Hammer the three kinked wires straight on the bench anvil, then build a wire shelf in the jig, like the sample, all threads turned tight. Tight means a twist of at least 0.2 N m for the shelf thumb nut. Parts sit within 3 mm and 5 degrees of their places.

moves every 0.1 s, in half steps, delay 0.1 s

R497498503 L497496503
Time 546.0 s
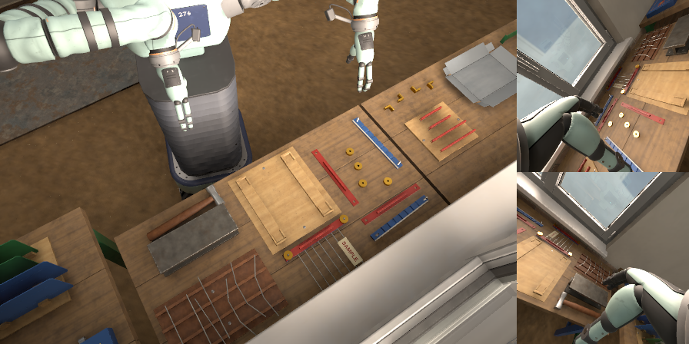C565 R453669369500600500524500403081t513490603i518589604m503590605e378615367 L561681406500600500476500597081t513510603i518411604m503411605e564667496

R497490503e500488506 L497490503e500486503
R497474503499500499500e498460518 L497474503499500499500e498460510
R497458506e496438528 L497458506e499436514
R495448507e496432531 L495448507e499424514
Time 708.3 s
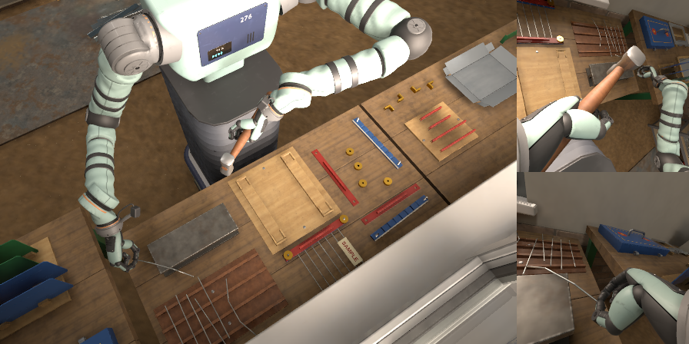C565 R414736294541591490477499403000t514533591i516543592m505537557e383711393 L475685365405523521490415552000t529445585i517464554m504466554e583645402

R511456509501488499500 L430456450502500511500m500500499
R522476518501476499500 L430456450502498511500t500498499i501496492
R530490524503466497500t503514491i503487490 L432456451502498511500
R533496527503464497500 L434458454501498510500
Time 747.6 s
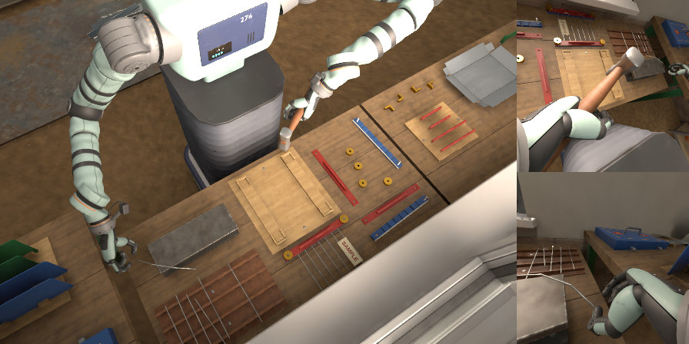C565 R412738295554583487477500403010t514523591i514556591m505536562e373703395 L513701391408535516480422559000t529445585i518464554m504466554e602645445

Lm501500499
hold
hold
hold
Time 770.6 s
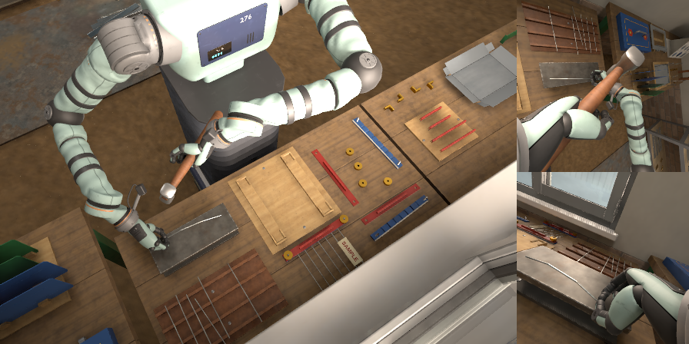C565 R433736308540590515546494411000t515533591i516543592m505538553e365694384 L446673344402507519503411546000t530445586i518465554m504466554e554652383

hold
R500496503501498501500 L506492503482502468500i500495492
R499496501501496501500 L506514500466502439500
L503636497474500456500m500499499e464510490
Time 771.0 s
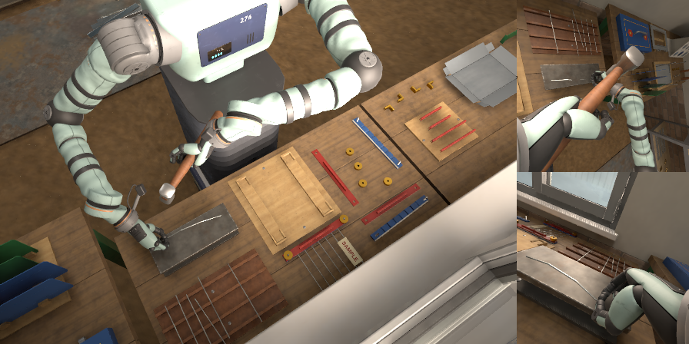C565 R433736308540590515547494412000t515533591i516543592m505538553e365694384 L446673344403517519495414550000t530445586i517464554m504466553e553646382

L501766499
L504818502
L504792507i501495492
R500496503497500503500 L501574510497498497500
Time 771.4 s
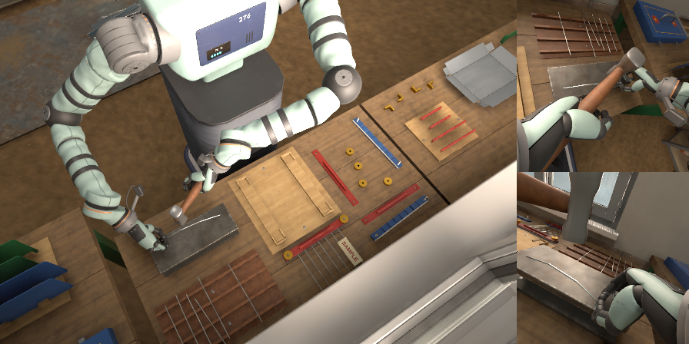C565 R433736308539591516548495412000t515533591i516543592m505538553e365693383 L447730342408536518481421558000t529445586i517464554m504466554e541678387

R498496504496500504500 L503320506
L501196501
L498182504
L497390508t499497498m501500499
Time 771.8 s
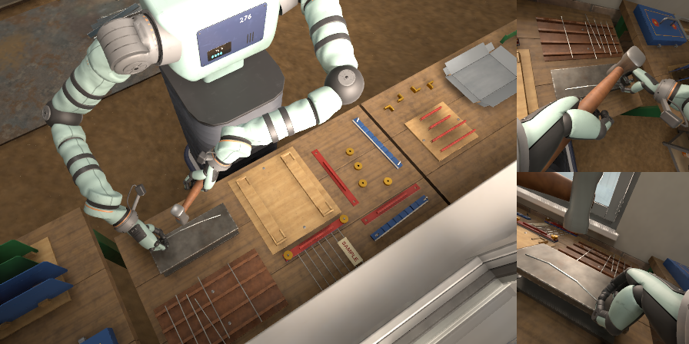C565 R433736308538591514548494412000t515533591i516543592m505538553e365693384 L447702342409537516478422559000t530445586i517464554m504466554e548655382

L498658507
L501772501e470702533
L503766503m500501499e451688550
L501696507e448626547
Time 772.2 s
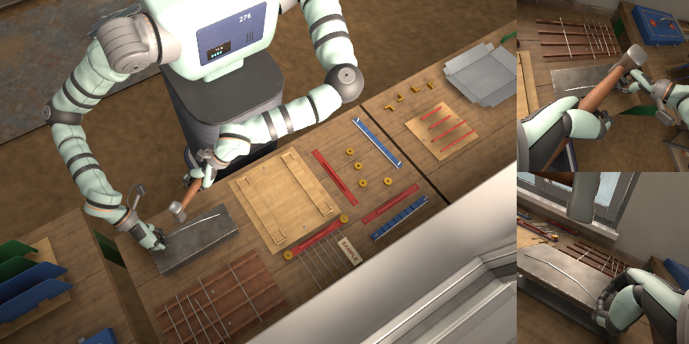C565 R433736308538591514548494412000t515533591i516543592m505538553e365694383 L447724343409537518480421558000t529445585i517464554m505466554e543676387

R500496506498500504500 L500480508e503492497
R500496506497500506500 L501274504500498503500i501495493m500500498e553364454
L498186504514498530500e566340462
L492188510526500555500e554388488
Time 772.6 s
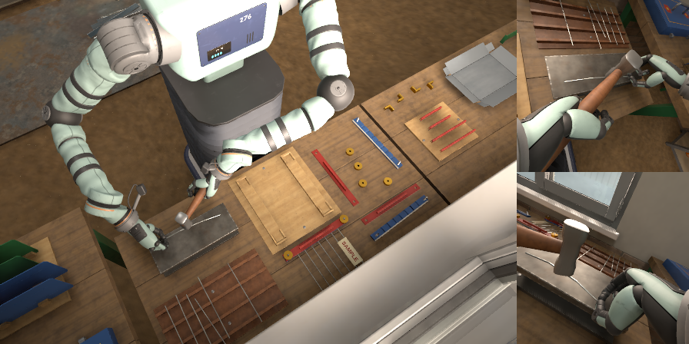C565 R433736308536592513548494412000t515533591i516543592m505538553e365693384 L447708343407533517482420557000t530445585i517464554m505467554e550659383

L495300510519504542500
L500426506
R501498501
hold
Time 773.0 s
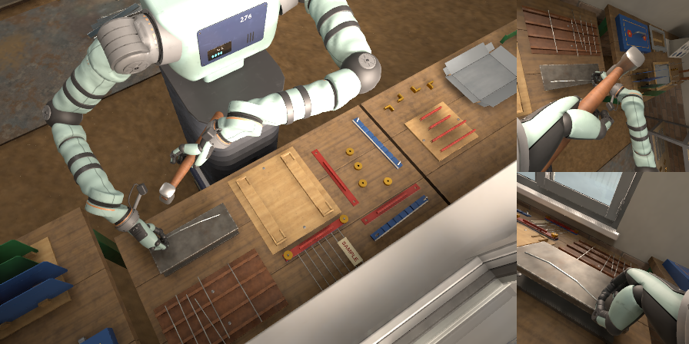C565 R433736308536592513548494412000t515533591i516543592m505538553e365694384 L446674344402509520502412548000t530445585i518464554m505467554e554652383

L501494504
L501494504499500501500
hold
Lm499499499
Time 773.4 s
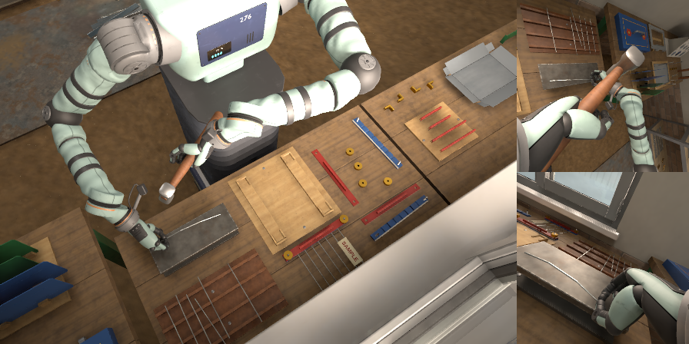C565 R433736308536593513548494412000t515533591i516543592m505538553e365694384 L446673344402508520503412547000t530445585i518464554m505467554e554653383

L503496503495500494500
R501496504494500497500 L503492500482500468500
R503496506492500494500 L504514499473500446500
R500496506493500495500 L503634497478498461500
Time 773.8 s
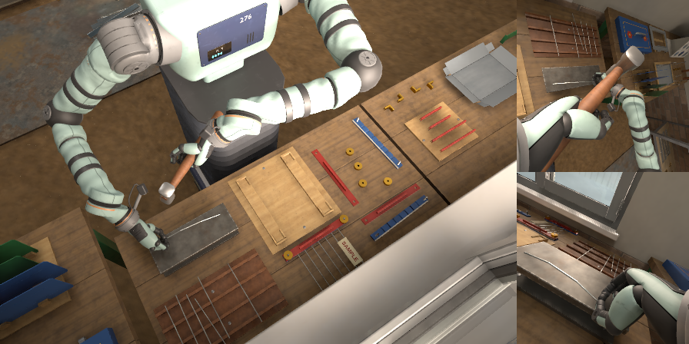C565 R433736308537592511548491413000t515533591i516543592m505538553e365694386 L446674343405524519489416554000t530445585i518464554m504466554e551641381

L503764497489498485500
R503498500 L504818502m501500499
L503790506
R501496504499500501500 L501570510e482560522
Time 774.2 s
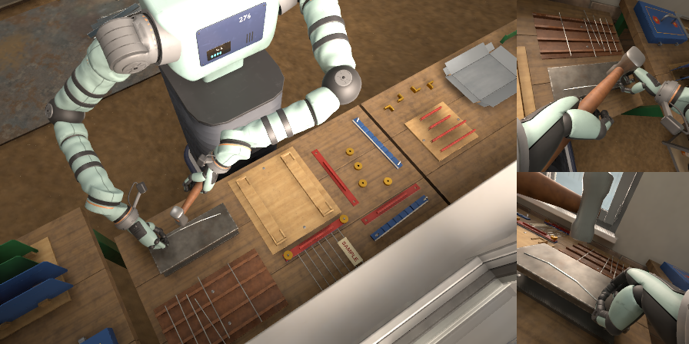C565 R433736308538592509548489413000t515533591i516543592m505538553e366695386 L447722342408536517480421559000t529445585i517464554m504466554e544668384

R500496506498502504500 L501320507e544402471
L501196501m500499498e550310451
R500498503499500501500 L501182504
L498390507
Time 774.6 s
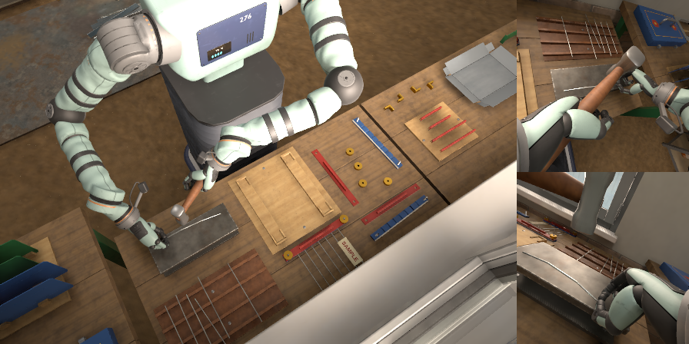C565 R433736309537593509547489412000t515533591i516543592m505538553e366695386 L447694342408537515478422559000t530445585i518464554m505466554e549645381

L497658506
L500796500
L501810504m500500498
R501496501499500501500 L501622510
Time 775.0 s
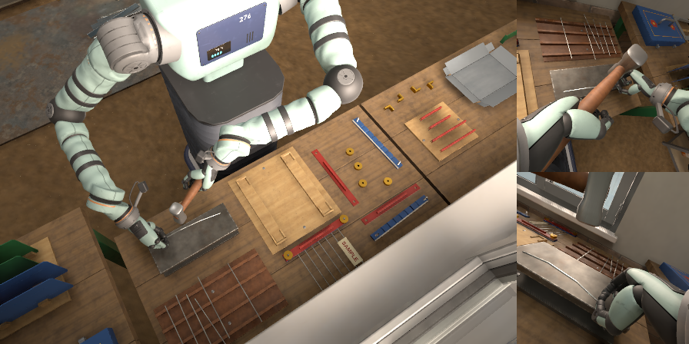C565 R433736308537593508547489412000t515533590i516543592m505538553e366695386 L447728342408536517480421559000t529445585i517464554m505466554e541678388

R501496504498500504500 L502360509m500501498e535414471
R501496504498500504500 L500214503509498516500i500495493
L493174507525500548500
L494250511523502549500
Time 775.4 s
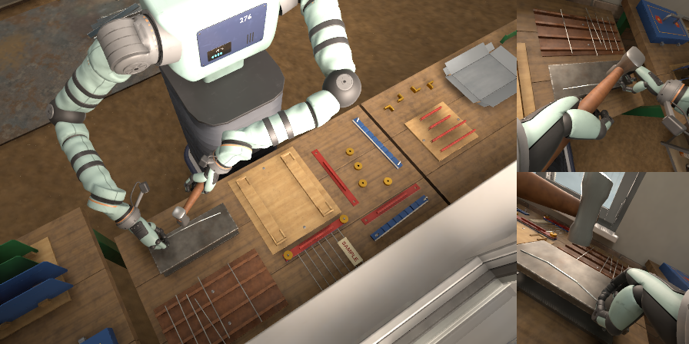C565 R433736308535593508547490413000t515533590i516543592m505538553e366695386 L446697343405526517486417554000t530445585i517464554m505466553e552655383

L500384508509504527500
L500468503
hold
hold
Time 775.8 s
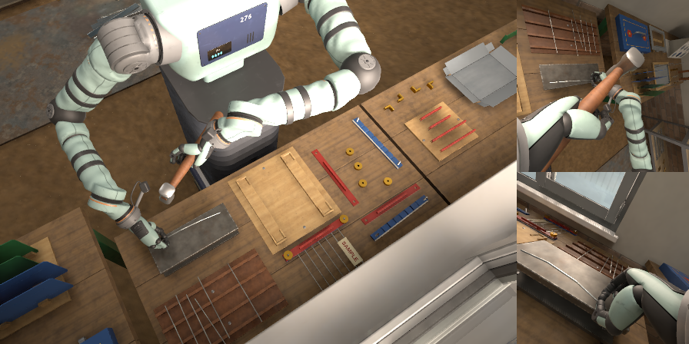C565 R433736309535593508547490413000t515533590i516543592m505538553e366695386 L446674344402508519502412547000t529445585i517464554m505466554e554653383

hold
R501496504497500500500 L504494504496500496500i501496492
R501496504488504492500 L506492503483500469500
R498496504479506486500 L507512502471500448500m500499499
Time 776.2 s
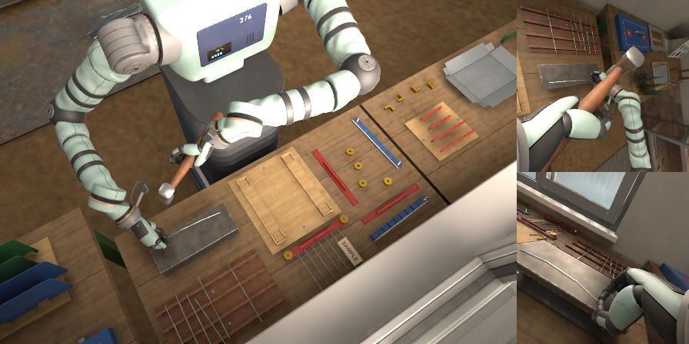C565 R433736309535593507547489413000t515533590i516543592m505538553e366695387 L446674344402509519501412548000t529445585i517464554m505466554e554652383

R497496503483504491500e517520533 L504634499478498461500
L503764497t499497498
L504818502
R503498500500500500500 L503794506
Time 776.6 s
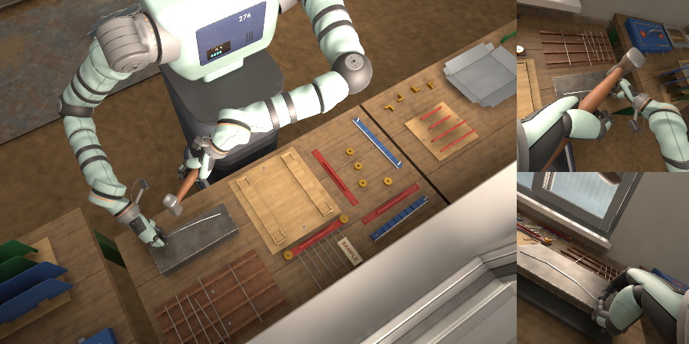C565 R433736308541591496544477413000t515533590i516543592m505538553e369699393 L447713342408535517480421558000t529445585i517464554m505466554e545669384

R500496503499500501500 L501570510e483560520
R500496506497500503500 L501320507e544404468
L501194501m500500498e550310451
L500182503
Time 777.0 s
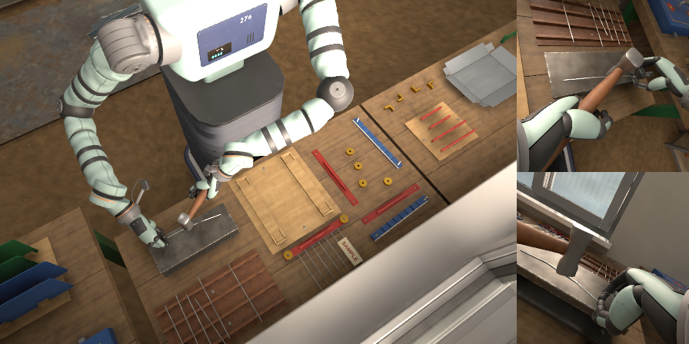C565 R433736308540592496544477413000t515533590i516543592m505538553e369699394 L447720343408536516480422559000t530445585i517465554m505466554e546669385

L497388508
L498660507i501495493
L500796500
L501810501
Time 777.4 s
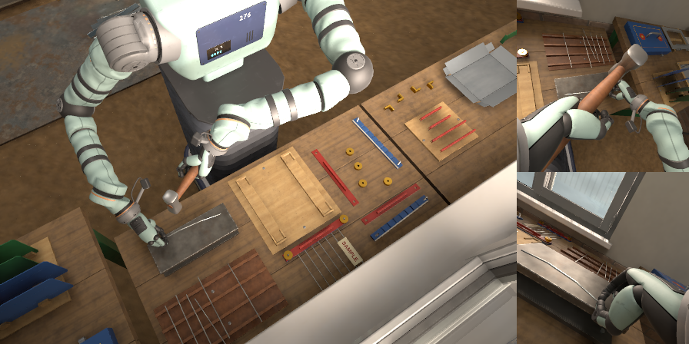C565 R433736309540592495544476413000t515533590i516543592m505538553e369699394 L447701343408537516479422559000t529445585i517465554m504466554e548656382

R501496501500500503500 L502624509
R498496504498500504500 L502360509e537414469
R500498503497500503500 L498212504509498516500
L493174507525500548500
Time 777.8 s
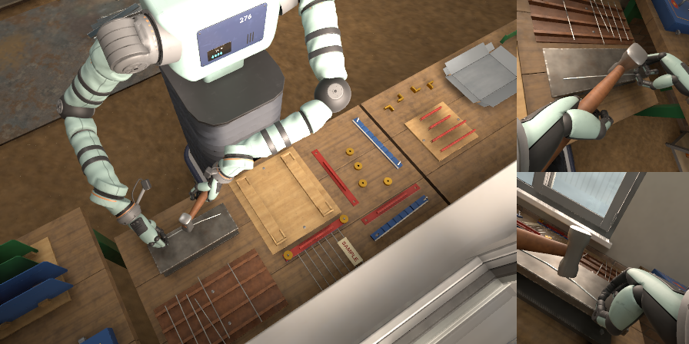C565 R433736308538592495544477413000t515533590i516543592m505538553e369699394 L447715343407534516481421558000t530445585i518464554m504466554e549662383

L495252510523502549500
L500382508510504526500
L500468503501502510500
hold
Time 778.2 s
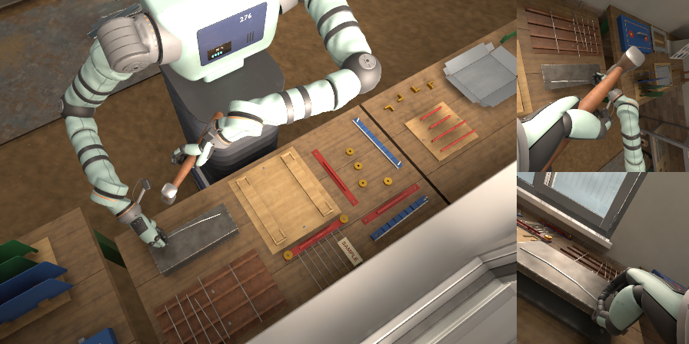C565 R433736308538592495544477413000t515533590i516543592m505538553e369699394 L446674344402508519502412547000t530445585i518464554m504466554e554653383

hold
hold
R501496504506500503500
R503496503511500506500
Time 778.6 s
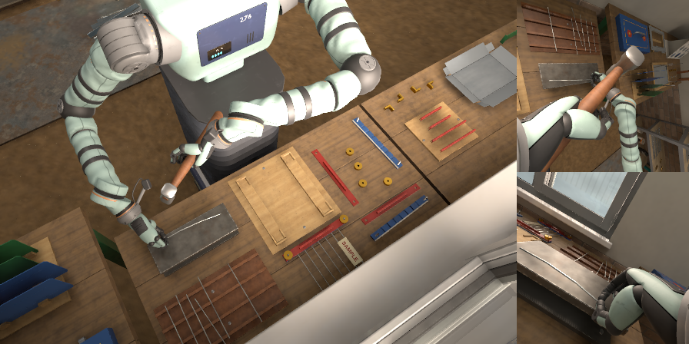C565 R433736308538592495544477413000t515533590i516543592m505538553e369699393 L446673344402507519503412547000t530445585i518464554m504466554e554653383

R501496501512502508500
R501496501515502508500 Li500496492m501500499
R501496501515500508500
R500496503511500506500
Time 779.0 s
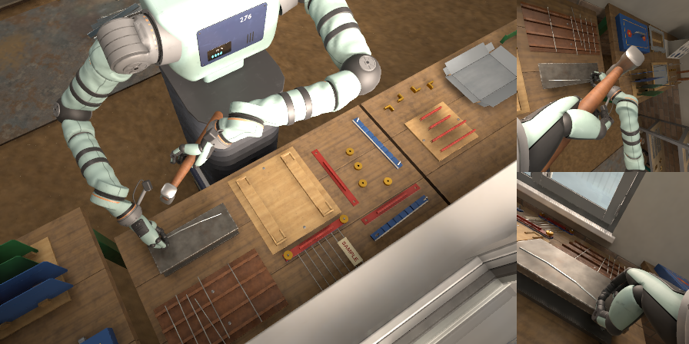C565 R433737308533594506545490411000t515533590i516543592m505538553e367697387 L446673344402507519503412547000t530445585i517464554m505466554e554653383

hold
Lm500500499
R501496501
Lt499496498
Lm499500499
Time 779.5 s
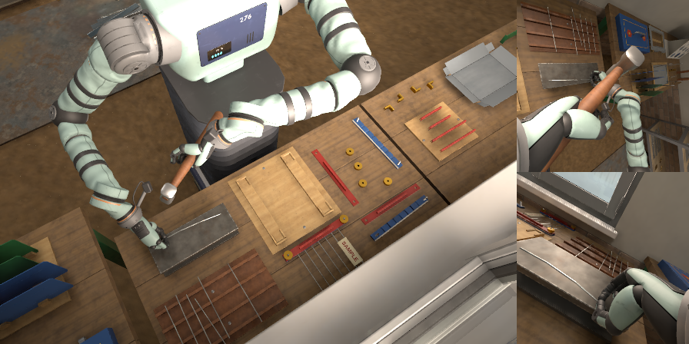C565 R433736309531595509545494411000t515533590i516543592m505538553e367696386 L446673344402507519503412547000t530445585i517464554m505466554e554653383

hold
L501494501490502483500
L503490500474502451500
L501566499471500448500
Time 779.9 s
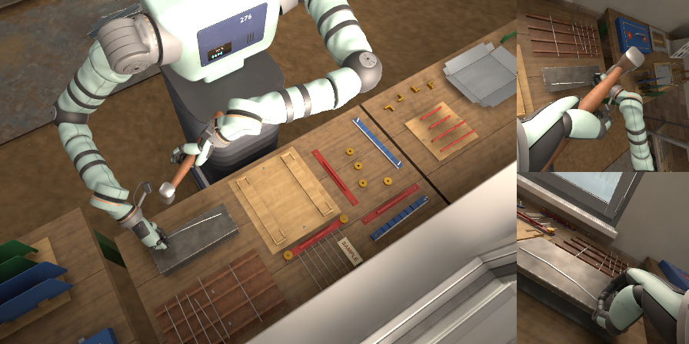C565 R433737308531595509545494411000t515533590i516543592m505538553e367696386 L447674343405525518489417554000t530445585i517464554m504466554e552643381

L500706497486498472500t498497498
L503800500496500493500
L504824504
L502696509i501496492m501499499e455640546
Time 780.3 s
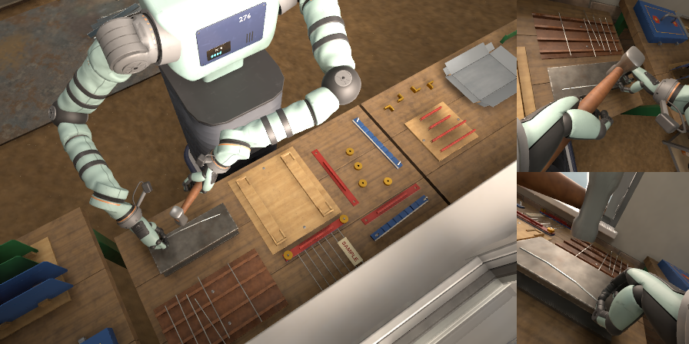C565 R433737308531595509545494411000t515533591i516543592m505538553e367697386 L447731342408536518480421558000t529445585i517464554m504466554e542674386

R500496506498500504500 L500438508e517480495
R500496506 L503246503e550348454
L500174503e539290457
L497268508t499497498
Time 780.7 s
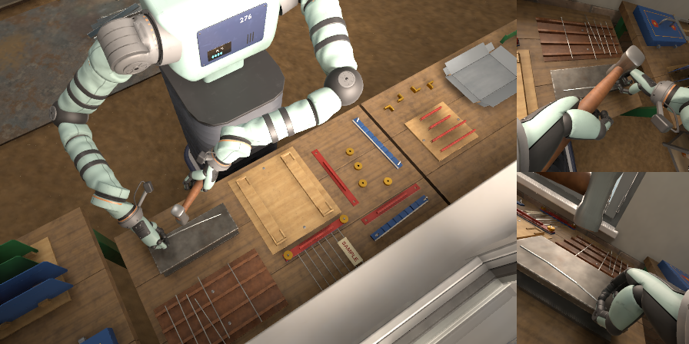C565 R433737309529595508545494411000t514533591i516543592m505538553e367696386 L447693342409537515478422559000t529445586i517464554m505466554e549651381

L497528508m500500499
L500744500
L501816501
R503496500499500501500 L502742509t500497498
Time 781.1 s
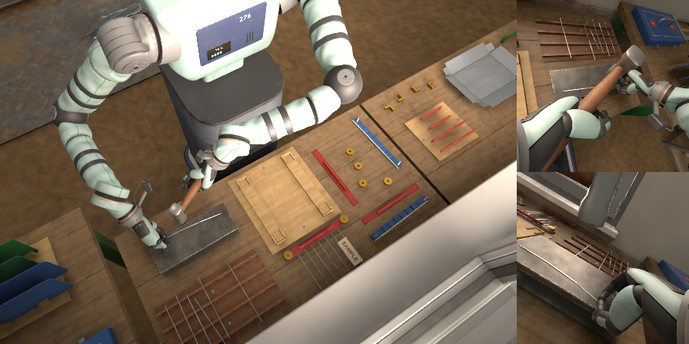C565 R433737309529595508545494411000t514533590i516543592m505538553e367697386 L446718342409537517480422559000t529445586i517464554m505466554e547662383

R501496504497500503500 L501494510e503498500
R500496506498500504500 L501272504m500501499e549358453
L501180501e545292451
L498224507i501495493
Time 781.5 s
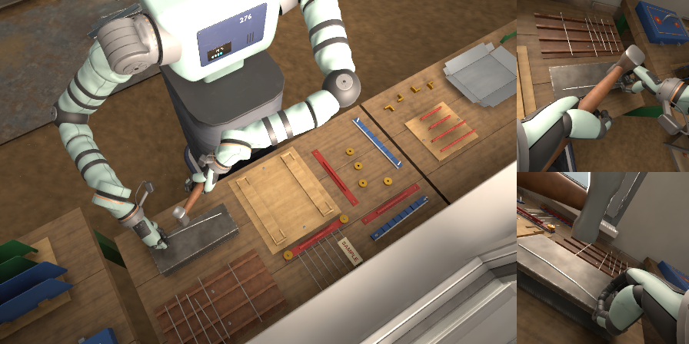C565 R433737309527596508545494411000t514533590i516543592m505538553e367697386 L447706342408537516479422559000t530445585i517465554m505466554e546666384

L497472508m499500499
L500716503
L501812501
R503496500499500501500 L500776506m500500498
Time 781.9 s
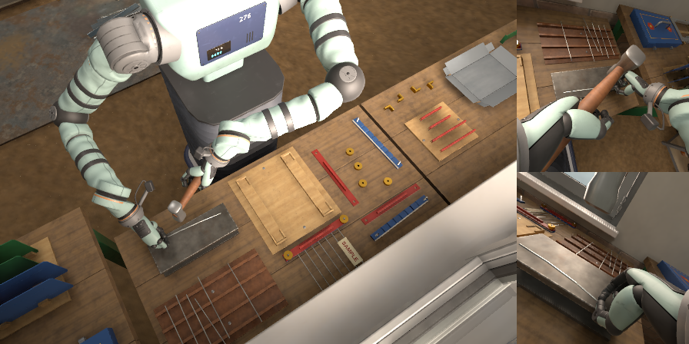C565 R433737309527596508545494411000t514533590i516543592m505538553e367697386 L447715342409537517479422559000t530445585i518465554m504466554e547660382

R500496503497500503500 L500546508
R500496506497500503500 L503304506499498501500e549384461
L498196507513498526500t499498499
L492184510526500552500
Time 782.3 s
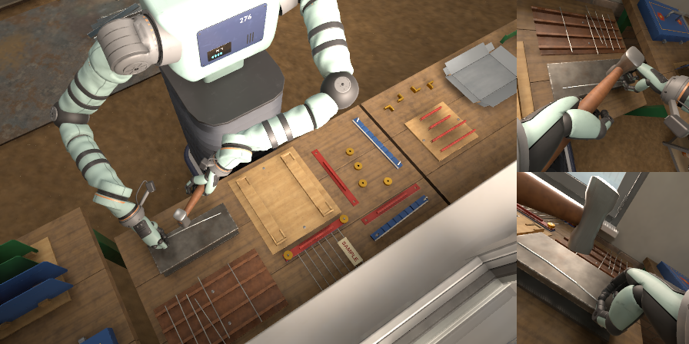C565 R433737309526596506545494411000t514533590i516543592m505538553e368697386 L446700343406528517485418555000t530445585i518464554m504467553e550660383

L495292510521504543500
L500418506m501499499
L500482503501502507500
Li500495492
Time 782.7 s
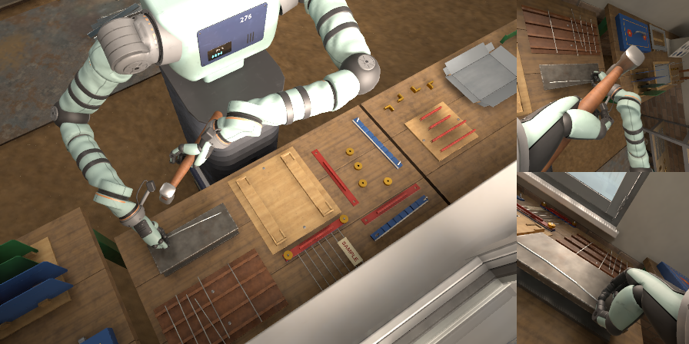C565 R433737309526596506545494411000t514533590i516543592m505538553e368697386 L446673344402509520502412547000t530445586i518464554m505466554e553652383

hold
hold
R503496503 L506492500482500468500
R504496504499502499500 L506514497470500441500
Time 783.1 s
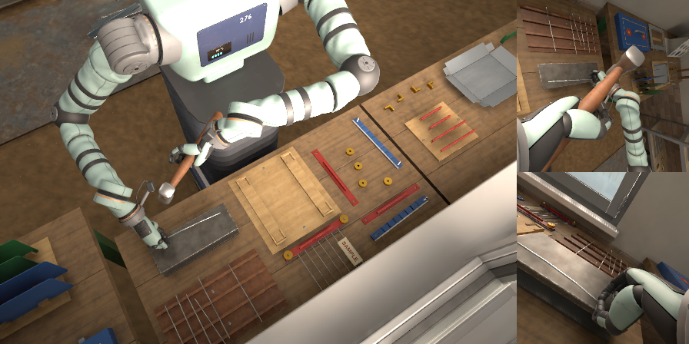C565 R433737309525596506545494411000t514533590i516543592m505538553e368697386 L446674344403511520500412548000t529445586i517464554m505466554e554653383

L503634497479500457500
L501764499
L504816502i501496492
L504792507
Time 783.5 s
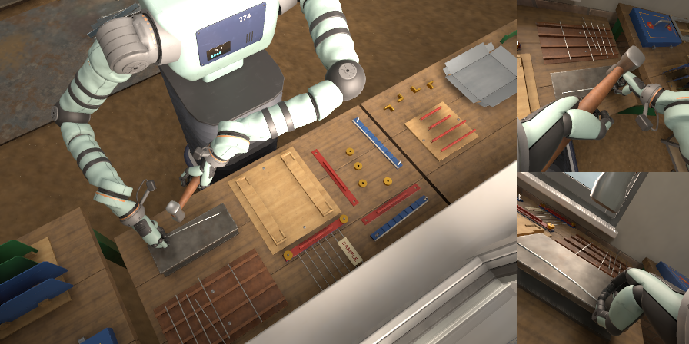C565 R433737309526596506544493410000t514533590i516543592m505538553e368698386 L447722342409536518480421558000t529445586i517464554m505466554e544668384

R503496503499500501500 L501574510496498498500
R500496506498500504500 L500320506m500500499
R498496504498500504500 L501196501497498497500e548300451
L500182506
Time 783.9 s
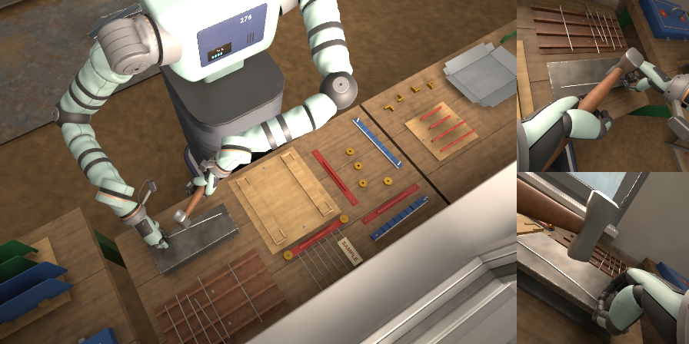C565 R433737309524597505544494410000t514533590i516543592m505538553e368698386 L447702342409538516478422558000t529445586i517465554m505466554e548656381

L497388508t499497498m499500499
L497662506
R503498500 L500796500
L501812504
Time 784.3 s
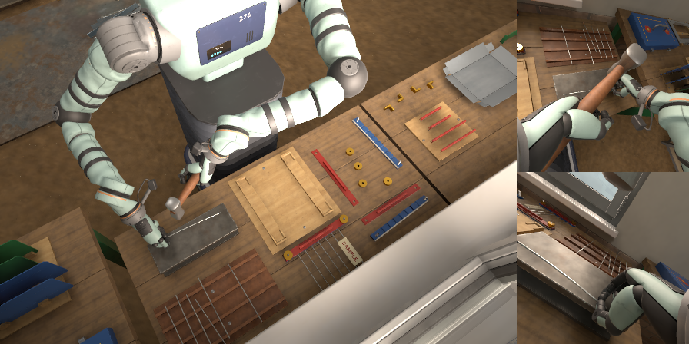C565 R433737309524597505544494410000t514533590i516543592m505538553e368698386 L446710342409538517479422558000t529445586i517465554m504466554e547654381

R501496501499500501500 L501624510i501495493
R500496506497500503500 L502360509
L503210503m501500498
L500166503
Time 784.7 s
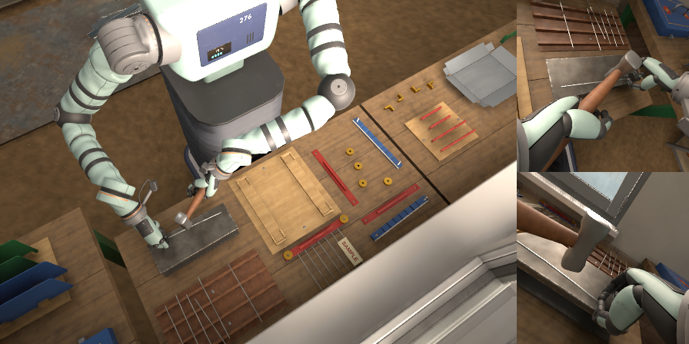C565 R433737309523597504544493411000t514533590i516543592m505538553e368698386 L447715342409537516478422558000t529445586i517464554m504466554e545670385

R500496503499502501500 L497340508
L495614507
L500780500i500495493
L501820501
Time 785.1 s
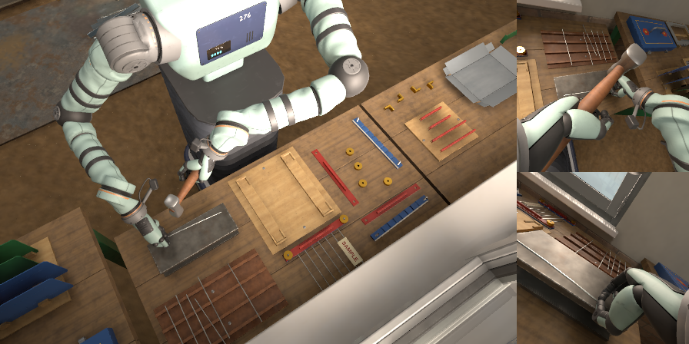C565 R433737309523597503543493410000t514533590i516543592m505538553e369698387 L447715342409537517479422558000t529445585i517464554m505466554e546666384

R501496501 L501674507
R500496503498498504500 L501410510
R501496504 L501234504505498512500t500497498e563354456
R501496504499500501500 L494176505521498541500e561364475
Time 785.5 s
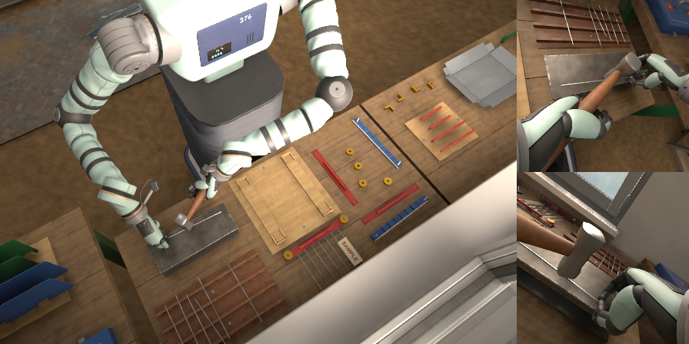C565 R433737309521598503544494411000t514533590i516543592m505538553e369698386 L447710342407533517481420557000t529445585i517464554m505466554e548664384

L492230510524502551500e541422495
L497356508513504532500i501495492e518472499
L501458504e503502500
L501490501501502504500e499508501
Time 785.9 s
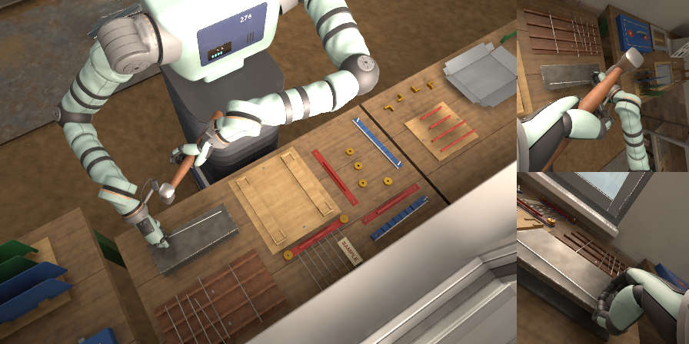C565 R433737309521598503544493410000t514533590i516543592m505538553e369699386 L446674344402510520501412547000t530445585i517464554m505466554e553654383

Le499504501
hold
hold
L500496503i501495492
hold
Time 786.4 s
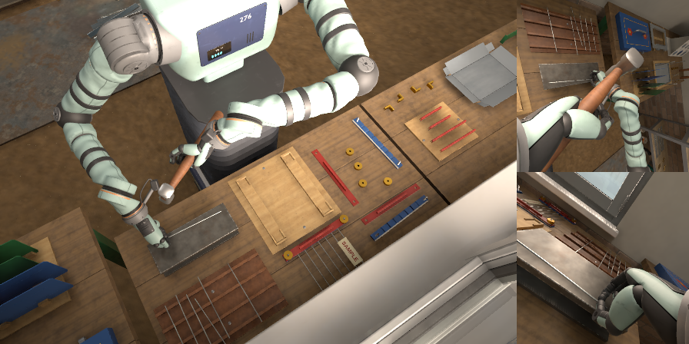C565 R433737309521598503544493411000t514533590i516543592m505538553e369698387 L446674344402508520502411546000t530445585i517464554m505466554e553654383

R501488501 L508498509497500500500
R500470503 L524504521496500498500
R501456501500504500500 L545512532495500494500
R506454497500510500500 L563520546493500493500m499499499
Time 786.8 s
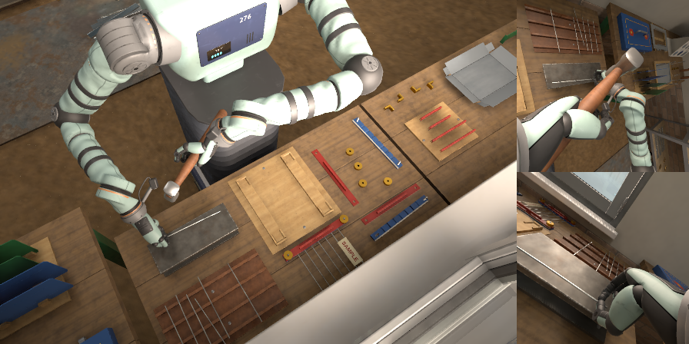C565 R433732309521598503543493410000t514533590i516543592m505538553e367697385 L451675347402510520500412547000t530445585i517464554m505466554e559654385

R515464492500516500500 L574524555493500493500
R520480487500526500500 L577526557493500493500
R523494484503534500500 L577526557493502490500
R526496481503538500500 L577526557493502490500
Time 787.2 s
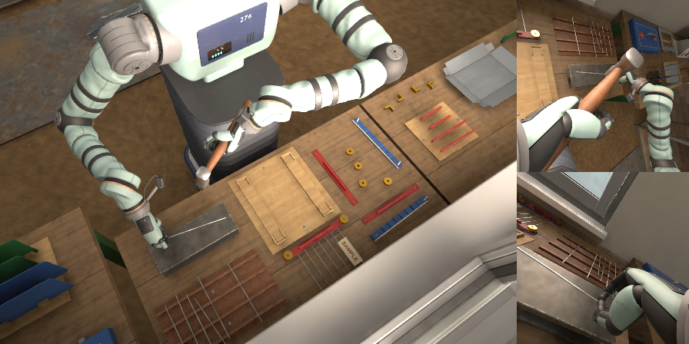C565 R437727306521598500529494404000t514533590i516543592m505538553e370699383 L465681357403515518496414551000t530445585i517464554m504466554e571655393

R526496481500538500500e562546485 L577526557495502491500m501500499
R526496484500538500500 L577526557495502491500t498496498
R525496483501538499500 L578526559492502491500
R526496481501536499500 L578526559492502491500i501496491
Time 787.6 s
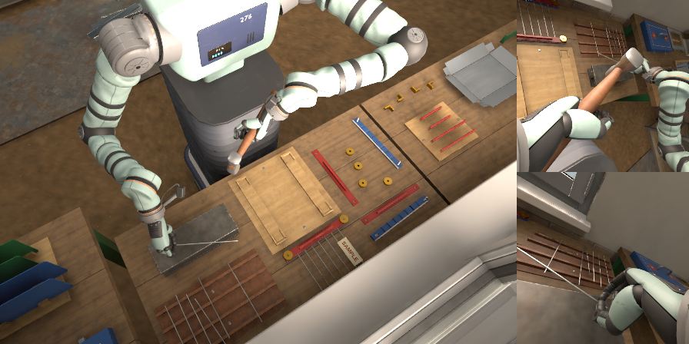C565 R443727301521598495496496400000t514533590i516543592m505538553e386710378 L485689371404523517490417554000t529445585i517464554m505466554e589656412

R526496481501536501500 L577528557493500490500t499497498
R525498483501538501500 L577528557493500490500
R525498483500538500500 L575526556495502491500
R528496483501536499500 L574526555495502491500
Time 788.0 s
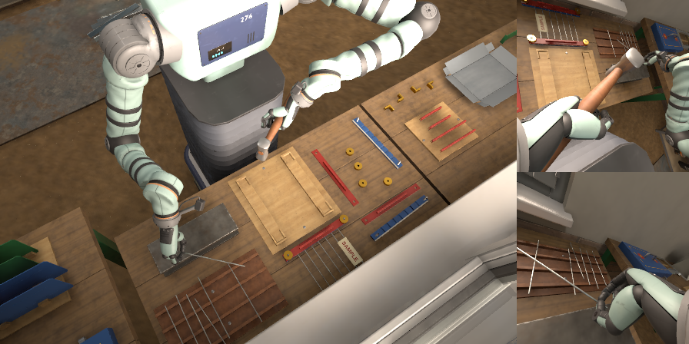C565 R448727296520598491471497404000t514533590i516543592m505538553e399715375 L500695381406529516485419557000t529445585i517464554m505466554e597655427

R526496481503536500500 L564522547493502493500
R524496481501538501500 L548516535495502494500
R524498481500538500500e566500475 L529508523
R526498481501536499500e550492466 L511502512
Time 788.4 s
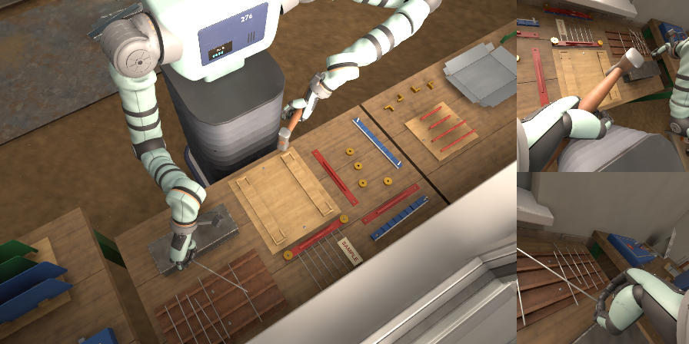C565 R454727291516598487442499418000t514533590i516543592m505538553e420718370 L513700391407533515482421559000t529445585i518464554m505466554e602651448

R525498480503536500500t504518487e546486461 L500498503497500497500m500501499
R522496480501536501500e554486467 Li501495492
R522498480500536500500e563486478
R522502483501536499500e565484482
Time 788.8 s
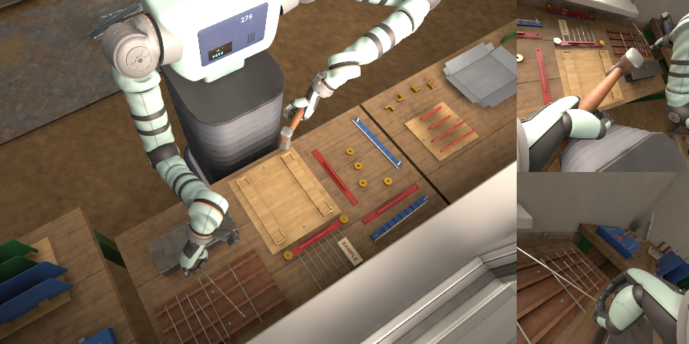C565 R460728286512598484422500438000t514533590i516543592m505538553e432715364 L513700391407534515481422559000t529445585i518464554m505467554e602651448

R520514487501530499500
R512534492500518500500 Lm500500499
R503548497500508500500 L499496501
R497552500
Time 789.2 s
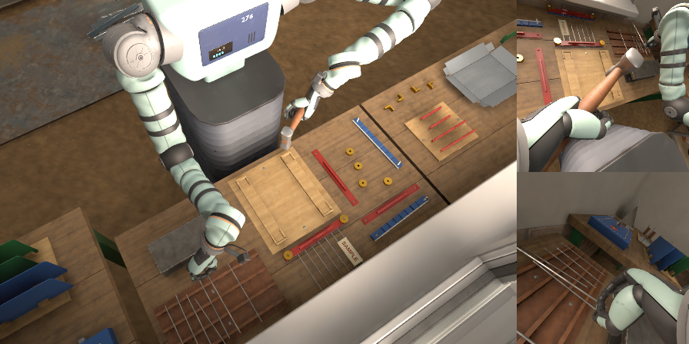C565 R463735284510598484413500451000t514533590i516543592m505538553e438714362 L513700391407534515481422559000t529445585i518464554m505467554e602651448

R497548500499500499500
R499544501 Lt499497499
R500532503e483500496
R499512501 Lm500499499
